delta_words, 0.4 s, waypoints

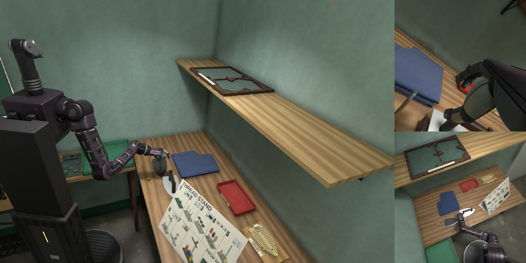R -145 885 1107, 45 89 9, 88 -46 16, 46, tips 12 10 105, 20 69 105, 5 69 105, -8 34 56, -18 33 50. Base. Camera 1048, 4 51 86, 100 -8 0

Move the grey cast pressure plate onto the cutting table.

R left 32 up 7 away 81 tipnear 5 ccw 2 tipleft 21 open 1t500499500i500500500m500500500r500500500l501500500 B500500500
